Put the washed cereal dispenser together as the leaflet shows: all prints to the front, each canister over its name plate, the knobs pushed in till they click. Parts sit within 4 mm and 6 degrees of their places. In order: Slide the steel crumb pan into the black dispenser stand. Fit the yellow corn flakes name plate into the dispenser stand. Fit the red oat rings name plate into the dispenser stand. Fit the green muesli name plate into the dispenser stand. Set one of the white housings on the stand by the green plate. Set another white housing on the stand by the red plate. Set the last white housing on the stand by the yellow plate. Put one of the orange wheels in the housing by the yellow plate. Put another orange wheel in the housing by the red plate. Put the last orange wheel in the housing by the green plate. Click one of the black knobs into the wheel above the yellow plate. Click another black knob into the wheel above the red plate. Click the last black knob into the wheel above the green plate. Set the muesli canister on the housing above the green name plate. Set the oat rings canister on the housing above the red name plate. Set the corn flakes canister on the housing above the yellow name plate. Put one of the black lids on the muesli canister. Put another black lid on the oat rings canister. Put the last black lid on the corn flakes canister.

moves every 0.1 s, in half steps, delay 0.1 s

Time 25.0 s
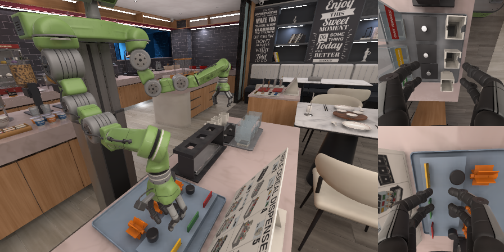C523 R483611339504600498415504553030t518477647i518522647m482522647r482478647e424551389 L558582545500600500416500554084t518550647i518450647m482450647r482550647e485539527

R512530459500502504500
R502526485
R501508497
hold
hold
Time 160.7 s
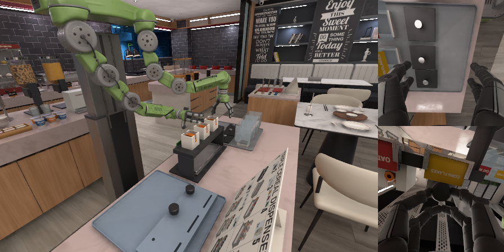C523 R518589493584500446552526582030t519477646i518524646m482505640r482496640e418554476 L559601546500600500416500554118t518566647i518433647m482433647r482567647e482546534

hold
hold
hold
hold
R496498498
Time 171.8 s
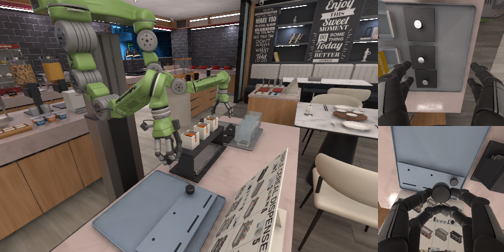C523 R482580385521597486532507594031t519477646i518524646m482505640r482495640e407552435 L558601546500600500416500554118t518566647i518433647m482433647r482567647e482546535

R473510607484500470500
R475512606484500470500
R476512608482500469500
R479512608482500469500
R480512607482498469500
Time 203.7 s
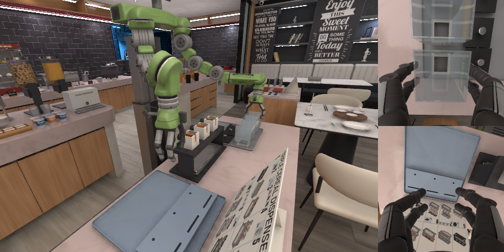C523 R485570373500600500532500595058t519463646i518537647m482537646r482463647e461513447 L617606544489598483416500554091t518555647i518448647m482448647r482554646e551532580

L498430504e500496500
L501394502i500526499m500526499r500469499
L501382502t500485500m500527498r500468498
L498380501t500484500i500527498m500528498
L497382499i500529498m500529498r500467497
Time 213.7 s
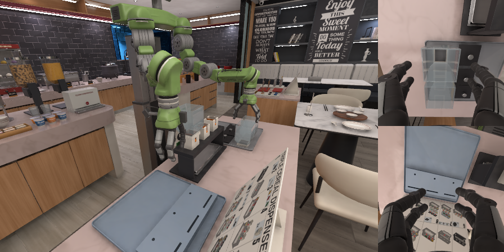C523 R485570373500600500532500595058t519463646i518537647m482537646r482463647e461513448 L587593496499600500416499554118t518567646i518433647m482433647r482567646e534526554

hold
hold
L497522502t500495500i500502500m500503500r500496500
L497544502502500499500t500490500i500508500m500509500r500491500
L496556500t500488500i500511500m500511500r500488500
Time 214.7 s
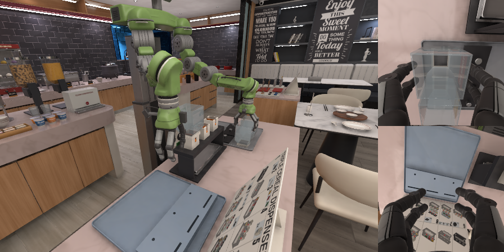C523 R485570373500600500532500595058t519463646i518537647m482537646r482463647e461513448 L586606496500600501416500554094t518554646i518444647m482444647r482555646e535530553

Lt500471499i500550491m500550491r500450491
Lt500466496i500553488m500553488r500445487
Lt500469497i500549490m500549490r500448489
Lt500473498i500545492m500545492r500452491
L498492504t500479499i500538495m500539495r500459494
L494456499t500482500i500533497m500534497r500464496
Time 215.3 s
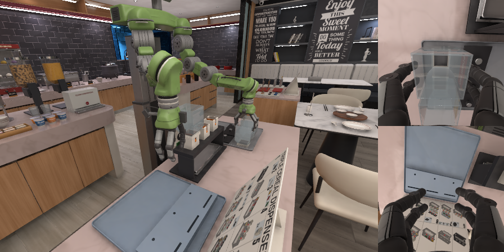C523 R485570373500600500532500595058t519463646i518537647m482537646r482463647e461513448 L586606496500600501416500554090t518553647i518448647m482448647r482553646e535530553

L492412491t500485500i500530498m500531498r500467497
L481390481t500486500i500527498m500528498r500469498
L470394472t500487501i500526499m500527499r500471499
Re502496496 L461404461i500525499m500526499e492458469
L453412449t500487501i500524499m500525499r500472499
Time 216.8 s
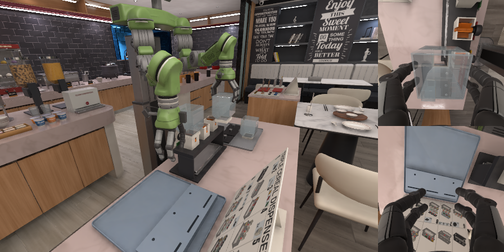C523 R485570373500600500532500595058t519463646i518537647m482537646r482463647e461512448 L543551469501600500416501554090t518554647i518448647m482447647r482553647e515505540

L403472489
L411498490
L443528496
L474546500
L495534503
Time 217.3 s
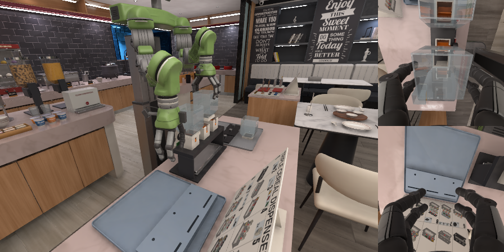C523 R484570373500600500532500595058t519463646i518537647m482537646r482463647e461513448 L520550466501600501416500554090t518554647i518448647m482447647r482553647e504504540

hold
hold
hold
hold
hold
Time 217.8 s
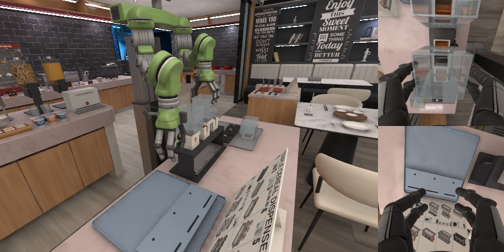C523 R485570373500600500532500595058t519463646i518537647m482537646r482463647e461513448 L520553466500600501416500554090t518554647i518448647m482447647r482553647e504505540

hold
hold
L500496504
hold
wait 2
L489498490
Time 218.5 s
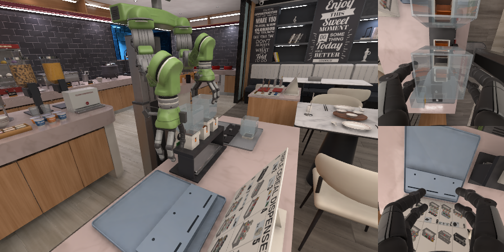C523 R485570373500600500532500595058t519463646i518537647m482537646r482463647e461513448 L520553466500600501416500554090t518554647i518448647m482447647r482553647e504505540

L482498479
L478498473501500502500
L479500475
L488498489500500500500
hold
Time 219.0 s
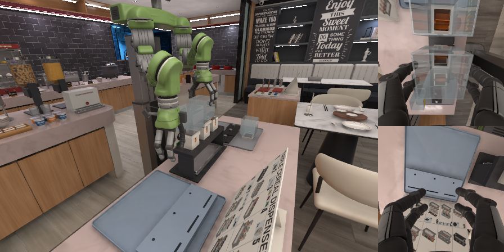C523 R485570373500600500532500595058t519463646i518537647m482537646r482463647e461513448 L516553460499600502416499554090t518554647i518448647m482447647r482553647e503502535

L499496506
hold
hold
L499502503
L499508503
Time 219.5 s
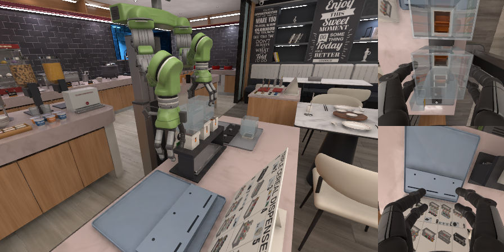C523 R485570373500600500532500595058t519463646i518537647m482537646r482463647e461513448 L516553459500600501416499554090t518554647i518448647m482447647r482553647e503502534

Re501496497 L500510504e501516497
L500510504
L499508506499500498500t500486500
L499506506
L499506506
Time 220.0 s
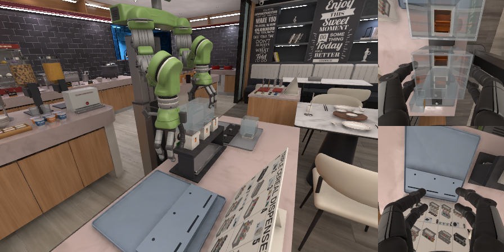C523 R485570373500600500532500595058t519463646i518537647m482537646r482463647e461513448 L516556459500600501416500554091t518554647i518448647m482447647r482553647e503506535

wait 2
L499502503t500489501i500521500m500522500r500476500
Lt500496501i500507501m500507501r500492501
Lt500501500i500499500m500499500r500501500
Lt500501500i500499500m500499500r500501500
Lt500502500i500498500m500498500r500501500
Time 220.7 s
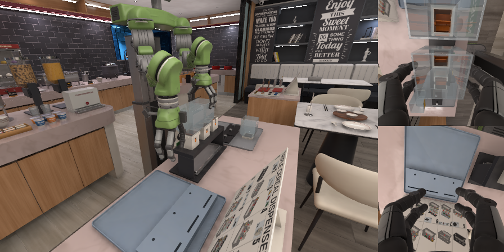C523 R485570373500600500532500595058t519463646i518537647m482537646r482463647e461513448 L516557459500600501416500554094t518556647i518446647m482445647r482556646e503506534

L498500504t500502500i500498500m500498500r500502500
Lt500505500i500495500m500495500r500505500
Lt500510499i500489500m500490500r500511500
Lm500490500
hold
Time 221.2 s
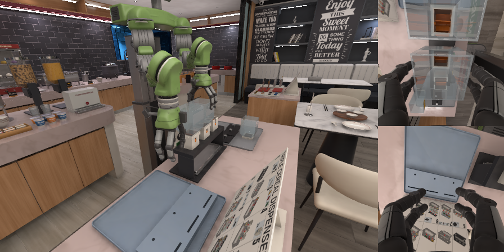C523 R485570373500600500532500595058t519463646i518537647m482537646r482463647e461513448 L516557459500600501416500554110t518564647i518438647m482438647r482563647e503506535

L500498504
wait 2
Li500499499
L498492504
L498468504
L502440506
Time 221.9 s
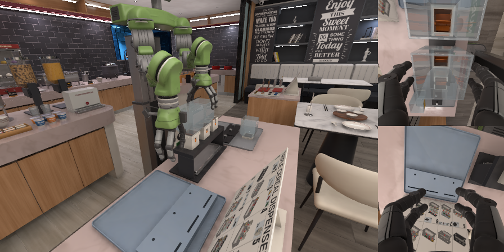C523 R485570373500600500532500595058t519463646i518537647m482537646r482463647e461513448 L516556459500600501416500554118t518567646i518433646m482434647r482567647e503505534

L518422517498500501500e512460500
L538426533e520474509
L562470548e529500524
L578518559499500503500e534524538
L584544565
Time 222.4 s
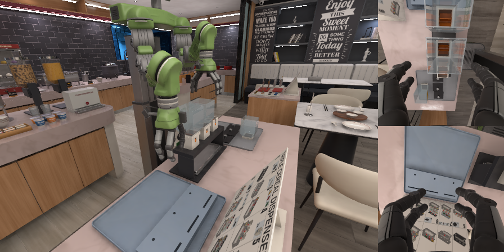C523 R485570373500600500532500595058t519463646i518537647m482537646r482463647e461512448 L523542464500600500416500554118t518567646i518433646m482434647r482567647e506500538

L583548563498500501500
L582548562498500501500
L579548561498500501500
L579548561498500501500
Re501496497 L580548563e532546532
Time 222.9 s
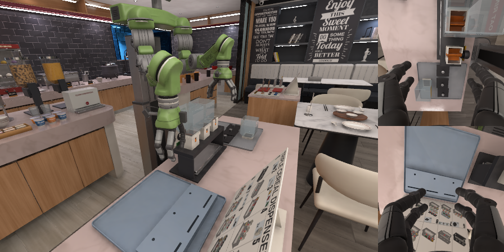C523 R485570373500600500532500595058t519463646i518537647m482537646r482463647e461512448 L548556482498600497416500554118t518567646i518433646m482434647r482567647e517514552

L582548562498500501500
L582550562
L582548562497500499500
L580548563497500499500
L579546561496500500500
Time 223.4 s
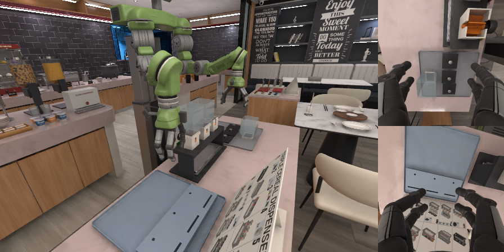C523 R485570373500600500532500595058t519463646i518537647m482537646r482463647e461512448 L568568496496600496416499554118t518567646i518433646m482434647r482567647e524522559

L579548561
L579548561497500499500
L581546560497500499500
L581548560
L577548558497498499500
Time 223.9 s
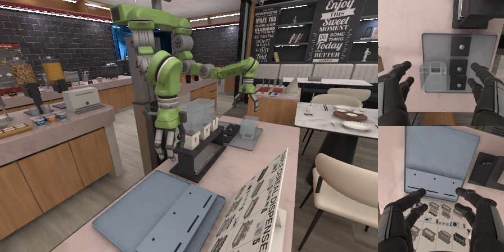C523 R485570373500600500532500595058t519463646i518537647m482537646r482463647e461512448 L592583513495600493416499554118t518567646i518433646m482434647r482567647e536528566

L553550542497498499500
L529548524
L509530511
L500510504
hold
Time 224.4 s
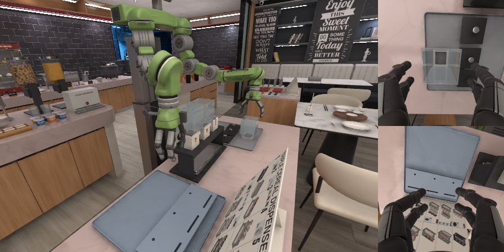C523 R485570373500600500532500595058t519463646i518537647m482537646r482463647e461512448 L602594521494599492416500554118t518567646i518433646m482434647r482567647e541531568

hold
hold
L499498503
hold
L501498502
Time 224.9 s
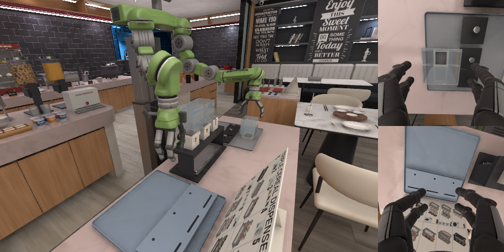C523 R485570373500600500532500595058t519463646i518537647m482537646r482463647e461512448 L602594521495600492416500554118t518567646i518433646m482434647r482567647e540531568

hold
hold
hold
L497522502t500494500i500507500m500505499r500494500
L496546500t500488500i500512500m500510499r500489500
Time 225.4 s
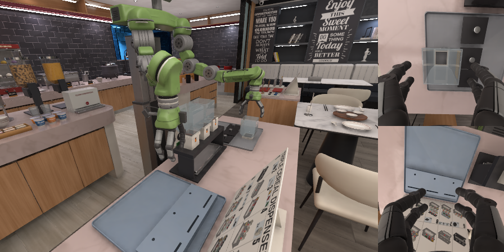C523 R485570373500600500532500595058t519463646i518537647m482537646r482463647e461512448 L603594521495600492416500554118t518567646i518433646m482434647r482567647e541531568

L494558502498502501500t500488500i500513500m500511500r500488500
L497552502t500492500i500506500m500505500r500490500
L498532504t500495500i500506500m500506500r500495500
L498510504t500501500i500503500m500501500r500499500
Lt500494502i500523500m500521500r500479500
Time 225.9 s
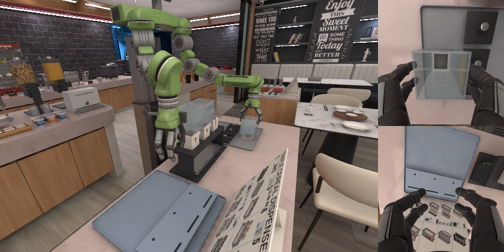C523 R485570373500600500532500595058t519463646i518537647m482537646r482463647e461512448 L602606520494599491416500554094t518555646i518445646m482445646r482555646e541534568

Lt500478501i500542495m500540496r500458495
Lt500466498i500554488m500553489r500445488
Lt500469498i500548490m500547491r500448490
Lt500474498i500544492m500542493r500453492
Lt500477499i500540494m500538495r500458494
L494494502t500482500i500533496m500531497r500464496
L477462493t500485501i500530498m500527499r500468498
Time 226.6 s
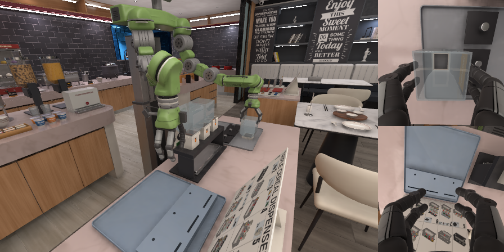C523 R485570373500600500532500595058t519463646i518537647m482537646r482463647e461512448 L602606520494599491416500554090t518554647i518448646m482448647r482554646e541534568

L458426482t500487501i500527499m500524499r500471499e471498499
L438412473t500488501i500525499m500522499r500473499e462500496
Re503506498 L424416470i500524499e461494494
L419420466i500525499m500523499r500472499
L421422465t500487501i500526499m500524499r500471499
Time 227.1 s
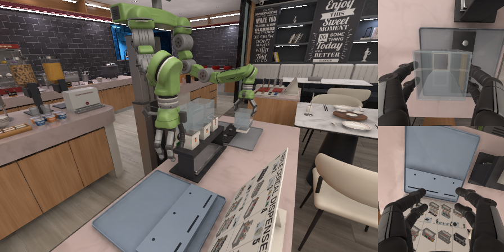C523 R484570373500600500532500595058t519463646i518537647m482537646r482463647e461513447 L585586513495599491416501554091t518555648i518448647m482448647r482554647e529534568

L423422464
L422422467t500486500i500527498m500525499r500470498
L422422467t500485500i500528498m500526499r500468498
L421422465i500529498
L419422466
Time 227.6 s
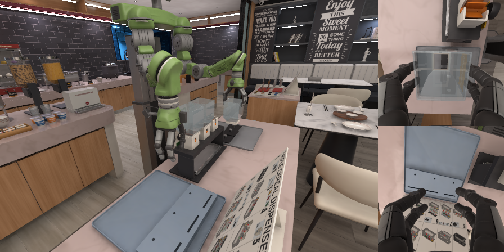C523 R485570373500600500532500595058t519463646i518537647m482537646r482463647e461513447 L564566503495599491416501554091t518555648i518448647m482448647r482554647e520525566

L419420466
L419420466
L419422466
L416438466
L419460466
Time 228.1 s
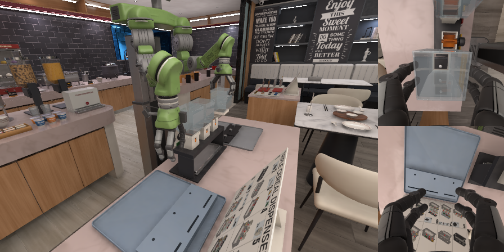C523 R485570373500600500532500595058t519463646i518537647m482537646r482463647e461513447 L545548494495599491416501554091t518555648i518448647m482448647r482554647e513514564

Re501496497 L446502478e484508486
L473538491
L494536502
hold
L500498504
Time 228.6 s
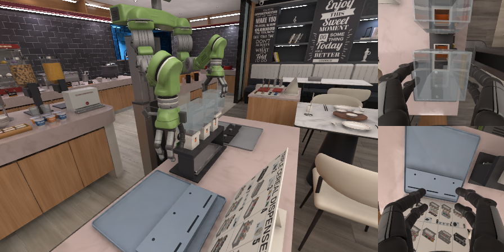C523 R485570373500600500532500595058t519463646i518537647m482537646r482463647e461513448 L536552490494599491416500554091t518555648i518448647m482448647r482554647e509515562

hold
hold
hold
L490498492
L483500480
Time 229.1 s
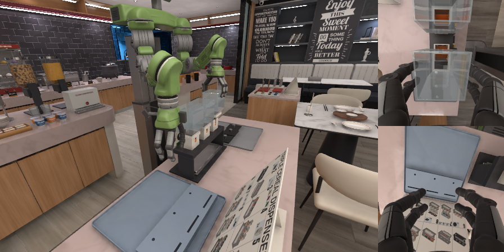C523 R485570373500600500532500595058t519463646i518537647m482537646r482463647e461513448 L535552489494599491416500554091t518555648i518448647m482448647r482554647e509515562

L478500473498500501500
L479500475
L487498487
hold
hold
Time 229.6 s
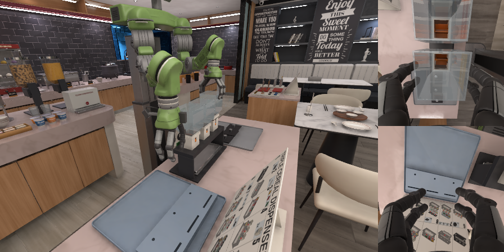C523 R485570373500600500532500595058t519463646i518537647m482537646r482463647e461513448 L531552483494599491416500554091t518555648i518448647m482448647r482554647e508515558

L500498504
hold
hold
L499502503
L499508503
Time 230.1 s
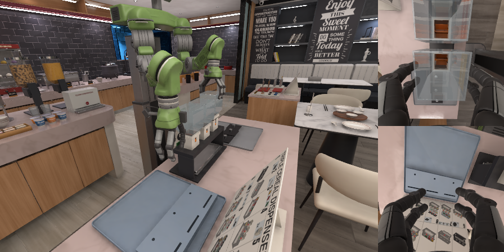C523 R485570373500600500532500595058t519463646i518537647m482537646r482463647e461513448 L531552483494599491416500554091t518555648i518448647m482448647r482554647e508515558

L500510504
L500508504501498502500
L500508504
L499508503
L498510504
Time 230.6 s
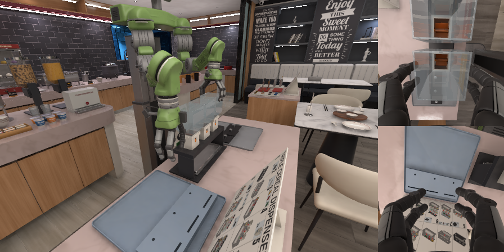C523 R485570373500600500532500595058t519463646i518537647m482537646r482463647e461513448 L531556484493599491415499553091t518555648i518448647m482448647r482554647e509517558

L498506504
hold
L499500503
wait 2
Lt500492501i500517500m500516500r500481501
Lt500499500i500503500m500503500r500497500
Lt500501500i500499500m500499500r500501500
Lt500501500i500498500m500498500r500501500
Lt500501500i500498500m500498500r500501500
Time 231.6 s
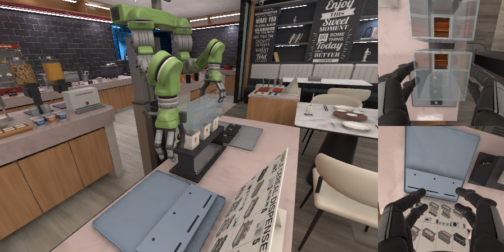C523 R485570373500600500532500595058t519463646i518537647m482537646r482463647e461513448 L531557484493599491416499554095t518557647i518446647m482446647r482557646e509517558

Lt500502500i500498500m500498500r500502500
Lt500507499i500492500m500493500r500507500
Lt500507499i500491500m500491500r500508500
Lr500505500
hold
hold
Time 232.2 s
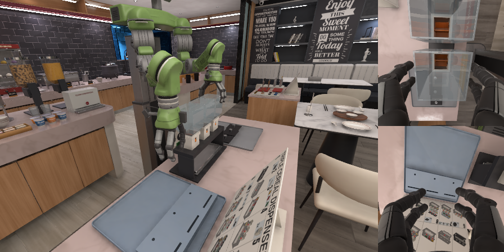C523 R485570373500600500532500595058t519463646i518537647m482537646r482463647e461513448 L531557483493599491416499554112t518564646i518437647m482437647r482564647e509517558

Li500499500
L498486504
L499458506t500499500
L504430507499502498500
L513410513501508497500
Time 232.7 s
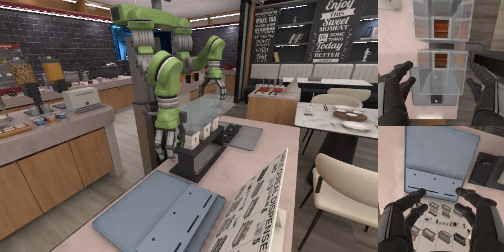C523 R485570373500600500532500595058t519463646i518537647m482537646r482463647e461513448 L531551484493599491416499554112t518564646i518436647m482437647r482564647e509515558

L515416516501510497500
L509452511
hold
hold
hold
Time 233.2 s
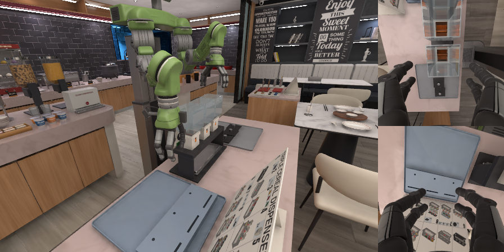C523 R485570373500600500532500595058t519463646i518537647m482537646r482463647e461513448 L534538485494599491418500558112t518564646i518436647m482437647r482564647e510504558

hold
hold
L499500506
hold
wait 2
L527506523501514494500t500495500i500504500m500504500r500496500
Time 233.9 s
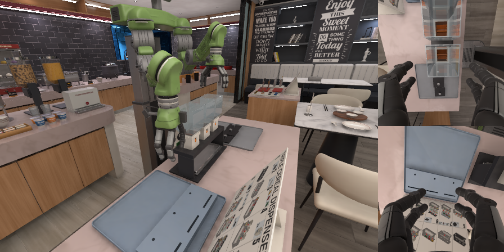C523 R485570373500600500532500595058t519463646i518537647m482537646r482463647e461513448 L534538486494599491418500558112t518564646i518436647m482437647r482564647e510504558

L555516541502530489500t500490500i500510500m500509500r500490500
L566536551501536487500t500489500i500512500m500511500r500488500
L567554552503536486500t500491500i500512500m500511500r500488500
L564564552503534486500i500512500m500511500r500488500
L563564550503534486500t500496500i500512500m500511500r500488500
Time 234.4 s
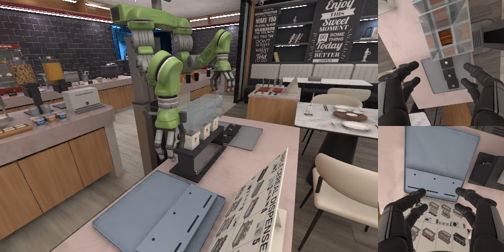C523 R485570373500600500532500595058t519463646i518537647m482537646r482463647e461513448 L551549497503600494440507580084t518551646i518451647m482451647r482549647e513516564

L558566551503536486500t500495500i500512500m500511500r500488500e505550530
L557566552503536486500t500493500i500512500m500511500r500488500
L554564555503536486500t500492500i500511500m500512500r500489500
L552564559503536486500t500491500i500505500m500505500r500495500
L550564560502536485500t500490500i500504500m500505500r500496500
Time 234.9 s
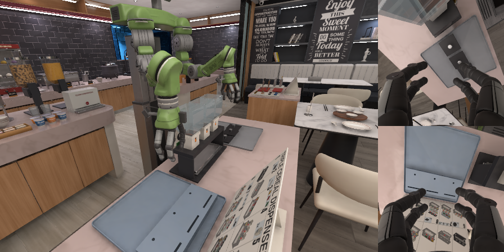C523 R485570373500600500532500595058t519463646i518537647m482537646r482463647e461513447 L566567511513599494470510595058t518541646i518467647m482466647r482533647e514531572

L546564561502536485500t500497500i500506499m500506499r500494499
L541566564503534486500t500487498i500522494m500523494r500478494
L537564566503534486500t500496500i500501500m500501500r500499500
L534564568503536486500t500492499i500506499m500507499r500494499
L532566572503536486500t500502501i500489503m500489503r500511503
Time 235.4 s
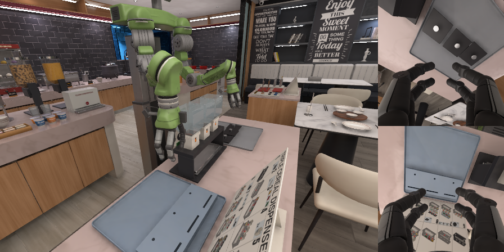C523 R485570373500600500532500595058t519463646i518537647m482537646r482463647e461513447 L578585528522597490504509600037t518529646i518477645m482476646r482523645e509546584

L528566574503536486500m500493501
L526564574502536485500
L526564574500536486500
L524566575501536487500
L524566575503536486500
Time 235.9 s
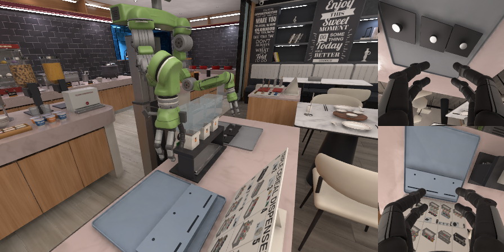C523 R485570373500600500532500595058t519463646i518537647m482537646r482463647e461513447 L586602547529594483537505593045t518531646i518470647m482469647r482530647e501555595

L524566570503532486500
L518564550502524489500
L509556530500514493500
L503534512
L500512504
